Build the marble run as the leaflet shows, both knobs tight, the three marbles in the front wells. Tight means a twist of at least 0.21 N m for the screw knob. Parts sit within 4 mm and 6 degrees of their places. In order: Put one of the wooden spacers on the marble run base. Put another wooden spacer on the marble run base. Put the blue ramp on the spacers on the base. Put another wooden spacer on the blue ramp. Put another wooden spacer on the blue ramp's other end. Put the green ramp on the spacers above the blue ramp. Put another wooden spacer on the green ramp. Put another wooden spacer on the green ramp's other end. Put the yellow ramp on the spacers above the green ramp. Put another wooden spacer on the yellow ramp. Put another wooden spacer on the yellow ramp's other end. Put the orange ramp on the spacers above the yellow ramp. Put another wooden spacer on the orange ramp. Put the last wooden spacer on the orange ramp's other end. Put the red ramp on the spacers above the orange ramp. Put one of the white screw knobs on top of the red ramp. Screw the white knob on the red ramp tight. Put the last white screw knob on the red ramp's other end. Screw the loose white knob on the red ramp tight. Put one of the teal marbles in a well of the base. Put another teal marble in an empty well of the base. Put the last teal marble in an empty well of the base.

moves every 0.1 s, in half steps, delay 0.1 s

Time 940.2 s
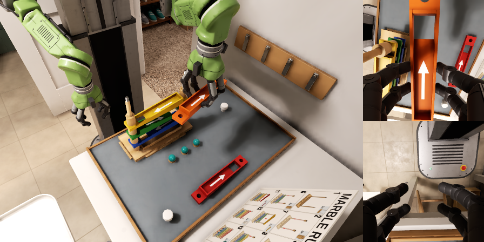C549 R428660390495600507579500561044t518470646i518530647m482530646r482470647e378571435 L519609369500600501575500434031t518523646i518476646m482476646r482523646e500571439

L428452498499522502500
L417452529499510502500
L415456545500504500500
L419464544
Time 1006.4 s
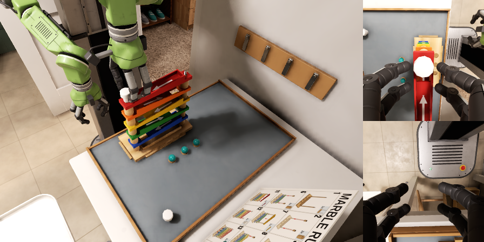C549 R428657390495600507579500561044t518470646i518530647m482530646r482470647e378569436 L474598362500600500431500573037t518527646i518473646m482473646r482526646e489554435

L483500508500382500500t500492500i500508500m500507500r500493500e495496503
L484500504500390500500t500488500i500512500m500511500r500489500e496496501
L491500502500432500500t500489500i500511500m500511500r500489500
L498500501500476500500t500495498i500508497m500506498r500494498
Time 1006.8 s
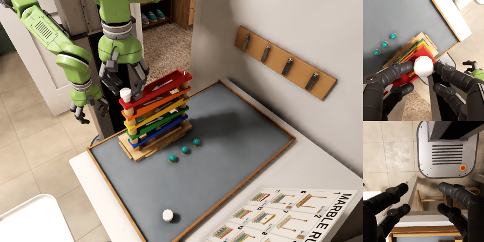C549 R428657390495600507579500561044t518470646i518530647m482530646r482470647e378569436 L470598363499600500400499496026t518520647i518479647m482479646r482521646e489553436

Lt500482491i500527487m500521490r500479490
Lt500471484i500541475m500534479r500467479
L504498501500508500500t500468481i500545471m500534477r500467477
L510498501500548500500t500465480i500547469m500529480r500471480
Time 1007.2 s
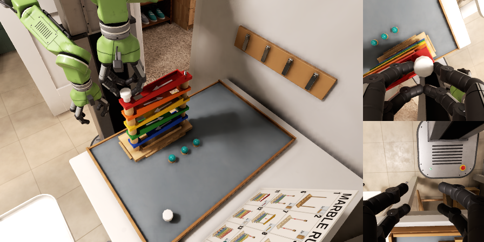C549 R428657390495600507579500561044t518470646i518530647m482530646r482470647e378569436 L470598363500600500401500486022t518519646i518481646m482495641r482505641e489553436

L516498500500592500500i500547470r500471482
L519498497500612500500t500466481m500528481
L519498493500616500500r500472481
L515498490500616500500
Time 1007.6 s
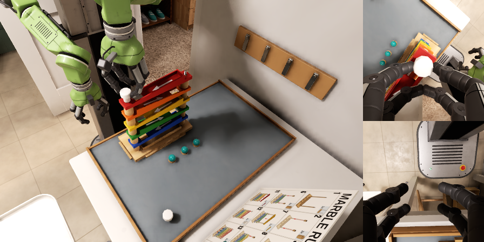C549 R428657390495600507579500561044t518470646i518530647m482530646r482470647e378569436 L472598363500600501409500541021t518518646i518481646m482495641r482505641e489555435

L512498487498616499500e501504488
L508498486499616502500e501494488
L504498485499616502500e500492485
L500498484500618500500e499498483
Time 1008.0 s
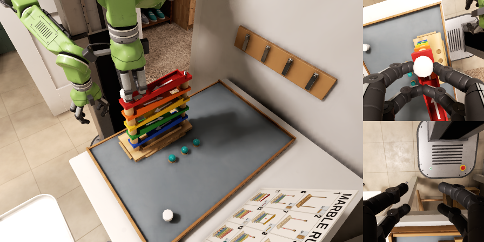C549 R428657390495600507579500561044t518470646i518530647m482530646r482470647e378568436 L475598360500600500472500596021t518518646i518480646m482495641r482504641e489557432

L496498484500618500500e497498482
L492498485499616502500e496496484
L489498489499616502500e495498488
L486498492500618500500e493500490
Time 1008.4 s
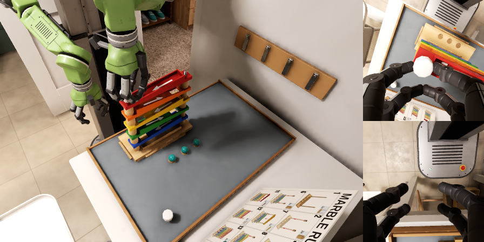C549 R428657390495600507579500561044t518470646i518530647m482530646r482470647e378569436 L474598356500600501556500583021t518518646i518480646m482495641r482504641e489556429

L485498494500618500500e492500492
L484498498500616500500e494502492
L483498501499616502500e495502496
L484496506499616502500e495498503
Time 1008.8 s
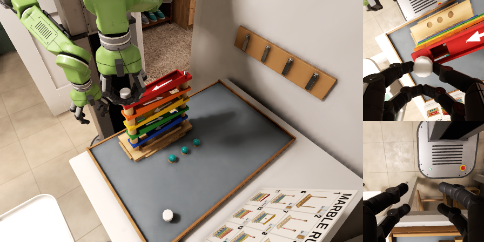C549 R428657390495600507579500561044t518470646i518530647m482530646r482470647e378569436 L471598354500600501599500511021t518518646i518480646m482495641r482504641e487556426

L485496510500616500500e494496507
L486498513498618499500e495498509
L489498516500618500500e497500512
L493498519500616500500e498500514
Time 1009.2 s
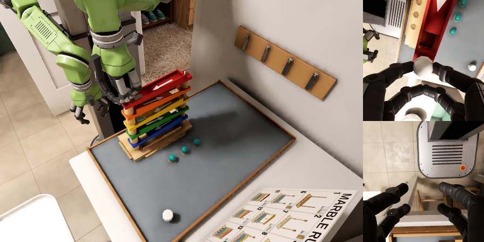C549 R428657390495600507579500561044t518470646i518530647m482530646r482470647e378569436 L467598355500600500572500431021t518518646i518480646m482495641r482504641e486556427

L497498520500616500500e500502515
L501498519500616500500e502500515
L505498520500616500500t501474487i499538479m500523486r500478486e504500514
L509498519500616500500t500491497i500514495m500508496r500492496e504504516
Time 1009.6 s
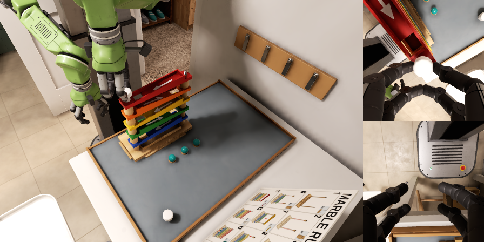C549 R428657390495600507579500561044t518470646i518530647m482530646r482470647e378569436 L466598359500600500493500400021t518518646i518480646m482495641r482504641e486556430

Re500500500 L512498518500616500500t500501500i500500501m500500501r500500501e506516510
L515498514500616500500i500499500m500499500r500501500
L516498511500602500500t500501500i500498500m500499500r500501500
L505498504500520500500t500501499i500498499m500499499r500502499
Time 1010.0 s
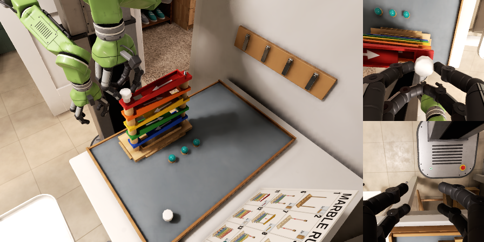C549 R428657390495600507579500561044t518470646i518530647m482530646r482470647e378569436 L468598362500600500419500441026t518521647i518479647m482493642r482506642e487559433

L493500496502432501500t500504500i500495500m500492501r500508501
L488500490502392501500t500507499i500495500m500486503r500515503
L489498487500384500500t500506500m500485504r500515504
L494498486500384500500t500502500m500488503r500512503
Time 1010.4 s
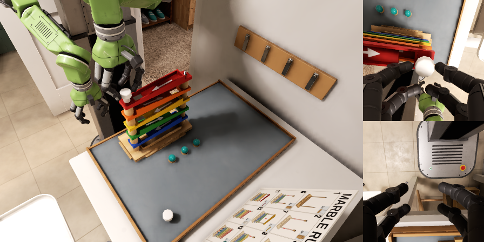C549 R428657390495600507579500561044t518470646i518530647m482530646r482470647e378568436 L467598361500600501437500422034t518525646i518475647m482486643r482513643e487557432

L498500485500382500500i500499500m500493502r500507502
L502500484500382500500m500496501r500504501
L506498485501384498500e499486489
L508498486501384498500e499494487
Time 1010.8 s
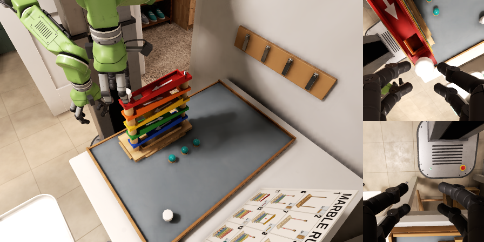C549 R428657390495600507579500561044t518470646i518530647m482530646r482470647e378568436 L466598358499600501520501402038t518527646i518473647m482475646r482525646e486551430

L512498487498384499500m500499500r500501500e501498490
L515500490498384499500e504498495
L518500495500384500500e505500497
L519500499500384500500e504500499
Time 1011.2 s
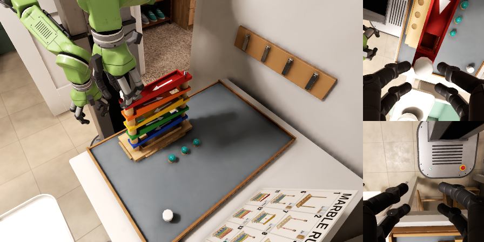C549 R428657390495600507579500561044t518470646i518530647m482530646r482470647e378568436 L468598355500600500588500452038t518527646i518473647m482474646r482526646e487550428

L518500501500384500500e506502502
L517498505500384500500e507502506
L516498509500384500500e506504508
L515500513500384500500e505506512
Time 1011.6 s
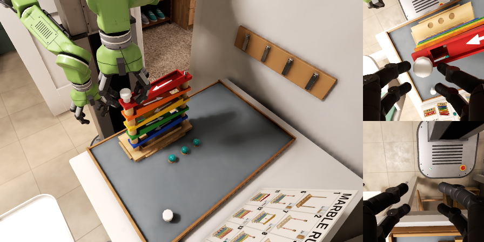C549 R428657390495600507579500561044t518470646i518530647m482530646r482470647e378568436 L472598355500600500593500536038t518527646i518473647m482473646r482527646e488551428

L512500516500384500500e505508512
Re500500500 L510498517500384500500e504510514
L507500519500384500500e503508513
L503500519500384500500e502506515
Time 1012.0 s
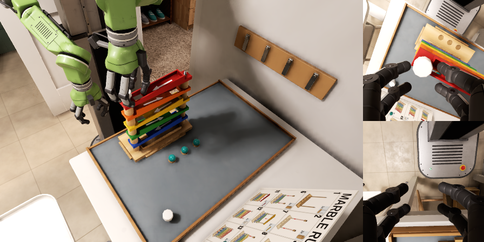C549 R428657390495600507579500561044t518470646i518530647m482530646r482470647e378569436 L475598357500600500533500594038t518527646i518473647m482473646r482527646e489552431

Re500500500 L497500518500384500500e501508513
L493500517502382501500e499506510
L491500516502384501500e499504510
L487500515500384500500e497502510
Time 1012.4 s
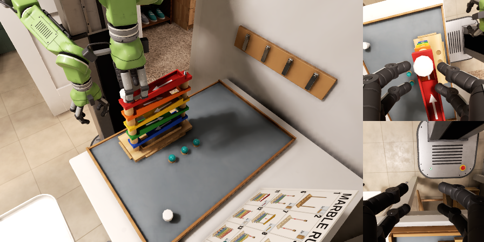C549 R428657390495600507579500561044t518470646i518530647m482530646r482470647e378569436 L474598361500600500449500586038t518527646i518473647m482473646r482527646e489554434

L487498511500384500500t500498500i500503500m500502500r500498500e496498507
L486498506500384500500t500492500i500509500m500508500r500493500e496494501
L484500504500390500500t500489500i500512500m500511500r500489500e496496499
L489500503500432500500t500489500i500511500m500511500r500489500e496498499
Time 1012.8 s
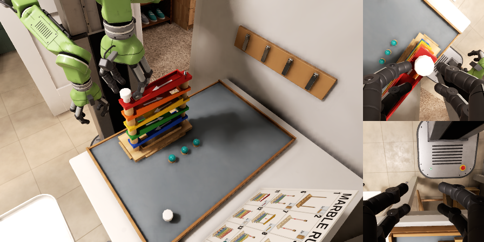C549 R428657390495600507579500561044t518470646i518530647m482530646r482470647e378568436 L471598363500600500401500516033t518525646i518476647m482475646r482525646e489554436

L498500501500476500500t500501500i500501499m500504500r500496500
Lm500504500r500496500
Lt500485494i500521491m500516493r500485493
L504500501500508500500t500471487i500537481m500532482r500468482
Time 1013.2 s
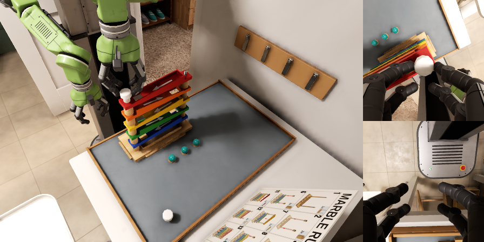C549 R428657390495600507579500561044t518470646i518530647m482530646r482470647e378568436 L470598363500600500401500486027t518522647i518479647m482484646r482516646e488553436

L508498500500548500500t500463480i500548469m500540471r500460471
L516498500500592500500i500547470m500532477r500468477
L518498497500614500500m500531478r500469478
L516500494500614500500
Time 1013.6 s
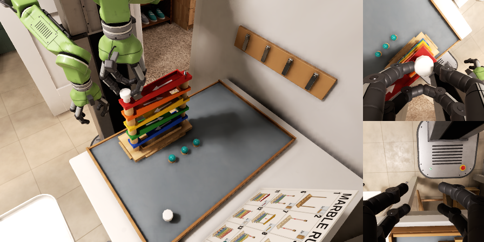C549 R428657390495600507579500561044t518470646i518530647m482530646r482470647e378568436 L471598363500600500402500521021t518519646i518482646m482495642r482505641e489555435

L514498494500592500500
L510498494500568500500e502502492
Re498504499 L505498495500558500500e502496494
L505498495500556500500
